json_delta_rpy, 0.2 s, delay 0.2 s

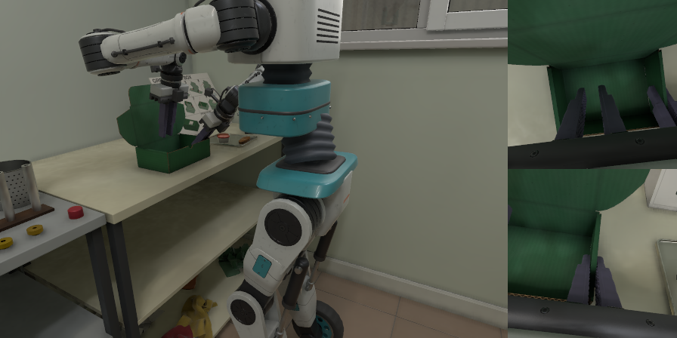R 452 -104 823, 71 0 -71, 0 -100 0, 9. L 474 28 892, 26 0 -97, 0 -100 0, 22. Base. Camera -336 837 1143, 47 -82 -33, -87 -50 -1

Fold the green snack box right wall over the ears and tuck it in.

{"left": {"position": {"x": 0.7, "y": -43.6, "z": -2.7}, "rotation": {"roll": -0.1, "pitch": 4.9, "yaw": -0.1}}}
